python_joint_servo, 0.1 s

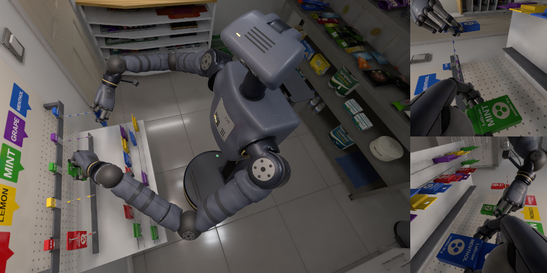R joints 29 52 -17 109 79 -62 -78, 576 -261 244, 71 -1 -71, 1 100 0, 47, tips 16 16 124, 24 78 125, 7 78 125, -10 42 56, -22 42 51. L joints 48 13 -43 90 39 -54 -62, 670 -28 241, 82 -3 -58, 2 100 -2, 47, tips 15 -15 124, 24 -77 125, 7 -77 125, -10 -42 56, -22 -42 51. Torso joints 739. Base. Camera 346 311 948, -23 -42 -88, -94 31 9
right.servo_j([0.505, 0.905, -0.294, 1.899, 1.378, -1.082, -1.359])
right.gripper.move(0.047)
right.move_thumb(0.016, 0.016, 0.124)
right.move_index(0.024, 0.078, 0.125)
right.move_middle(0.007, 0.078, 0.125)
right.move_ring(-0.010, 0.042, 0.056)
right.move_little(-0.022, 0.042, 0.051)
left.servo_j([0.842, 0.223, -0.749, 1.575, 0.688, -0.935, -1.084])
left.gripper.move(0.047)
left.move_thumb(0.015, -0.015, 0.124)
left.move_index(0.024, -0.077, 0.125)
left.move_middle(0.007, -0.077, 0.125)
left.move_ring(-0.010, -0.042, 0.056)
left.move_little(-0.022, -0.042, 0.051)
torso.move(0.739)
base.move(0.000, 0.000, 0.000)

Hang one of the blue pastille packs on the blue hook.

right.servo_j([0.505, 0.907, -0.293, 1.901, 1.379, -1.083, -1.357])
right.gripper.move(0.033)
right.move_thumb(0.015, 0.027, 0.123)
right.move_index(0.024, 0.073, 0.125)
right.move_middle(0.006, 0.072, 0.124)
right.move_ring(-0.011, 0.042, 0.056)
left.servo_j([0.854, 0.234, -0.771, 1.557, 0.701, -0.906, -1.080])
left.gripper.move(0.033)
left.move_thumb(0.016, -0.026, 0.123)
left.move_index(0.023, -0.071, 0.124)
left.move_middle(0.006, -0.072, 0.124)
left.move_ring(-0.011, -0.043, 0.055)
left.move_little(-0.021, -0.041, 0.051)
